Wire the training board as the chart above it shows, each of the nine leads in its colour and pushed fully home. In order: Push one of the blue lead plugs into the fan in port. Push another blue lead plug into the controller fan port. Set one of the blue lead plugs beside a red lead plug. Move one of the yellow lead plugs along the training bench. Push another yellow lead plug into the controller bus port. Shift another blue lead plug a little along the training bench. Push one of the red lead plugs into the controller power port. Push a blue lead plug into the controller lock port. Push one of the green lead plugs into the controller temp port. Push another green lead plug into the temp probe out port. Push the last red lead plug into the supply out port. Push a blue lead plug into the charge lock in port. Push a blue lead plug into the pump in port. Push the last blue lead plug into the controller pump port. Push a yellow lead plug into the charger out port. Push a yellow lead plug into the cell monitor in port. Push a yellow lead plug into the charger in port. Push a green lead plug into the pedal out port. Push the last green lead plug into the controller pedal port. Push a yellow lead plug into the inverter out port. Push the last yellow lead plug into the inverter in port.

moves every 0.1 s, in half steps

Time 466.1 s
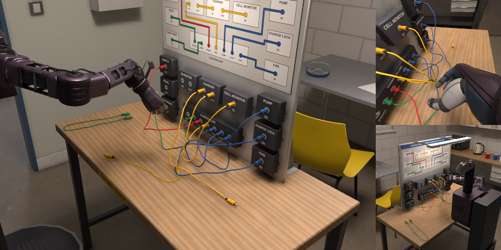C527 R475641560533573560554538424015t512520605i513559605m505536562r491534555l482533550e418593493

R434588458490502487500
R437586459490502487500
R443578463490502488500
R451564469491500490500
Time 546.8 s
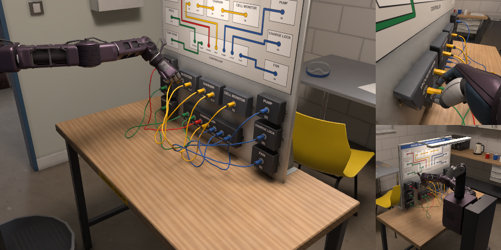C527 R489631614539580546558517420001t511530604i521549606m506538553r492536547l482535543e411588564

R503498518t505522490i501474487
Rt508523489i498471484
Rt511525489
Rt512526488i505472485
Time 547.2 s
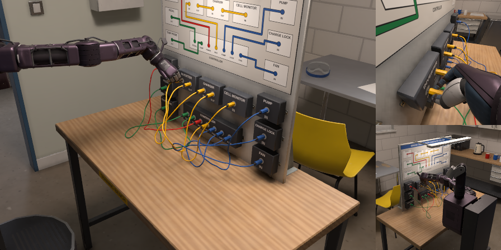C527 R489630615539580546558517420002t510529604i513550606m506538553r492536547l482535543e411588566

hold
hold
R499500504t508522491i504477490
R496500501t503509497i502491497
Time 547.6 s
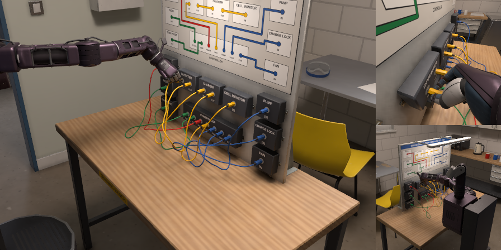C527 R489630615539580546558517421002t511529604i514550606m506538553r492536547l482535543e411588566

R498504501t499499500i500501500
R495510497500502500500t499497500i499503500
R479508488500504500500t500495500i499504499
R463502476500504500500t501493500i499506499m500500503r500500501l500500501
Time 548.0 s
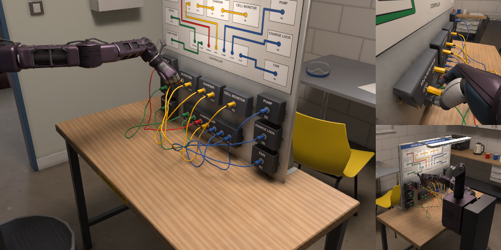C527 R487632614540580545557517420008t511525604i513554606m506538553r492536547l482535543e411588563

R468498477t501495500i499504499m500499505r500498505l500499504
R483498486i500502500m500497505r500499504l500499503
R495498497500500500500t501500500m499499505r500498504l501499505
Ri500499500m499501503r500498503
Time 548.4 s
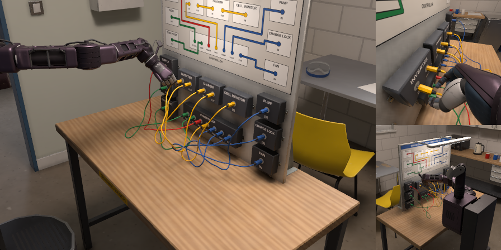C527 R485632612540580545557517419012t512522604i513558605m505536559r492534552l482533547e412588557

Rm500501503l501499503
Rt501504500i500495500m500500503r500501503l500499502
R496500499r500501502
R496502501i500495500
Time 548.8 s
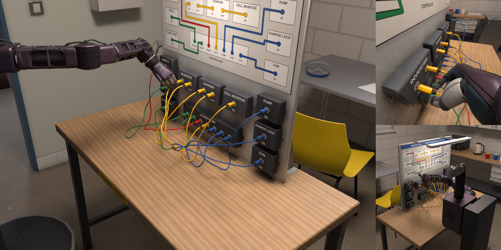C527 R484632611540580545557517419007t513525604i513553605m505536562r492534555l482532550e412588557

Rt500503500i501495500
Rt500503500i501495500
Ri501495500
R499496503t500503500i500495500
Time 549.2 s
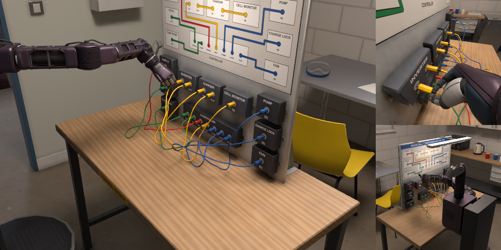C527 R485632611540580545557517419002t513528604i514548606m505536562r492534555l482532550e412588557

R502494506t500503501i500499500
R503492510t500503500
R504494511t500504500
R506494513t501504499i501492498
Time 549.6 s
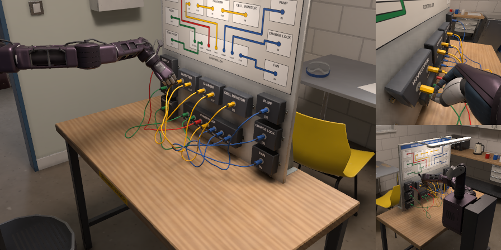C527 R485631612540580545556517419000t511531604i513551606m505536563r492534555l482532550e412588559

R507496515t502509497i503483495m500500498r500500498l500501498
R507498515t503515494i504476491m500500497l501500498
Rt503516493r500500497l501500498
R505500515i504478491m500500497l501500498
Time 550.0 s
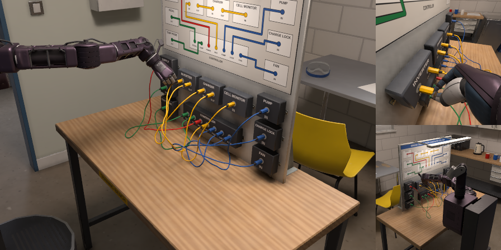C527 R486631612540580544556517419000t511534603i513548606m505536560r492534553l482533548e412588561

Rr500500498
Rm500500497r500500498l500500498
Ri504477490r500500498l500500498
R503502518
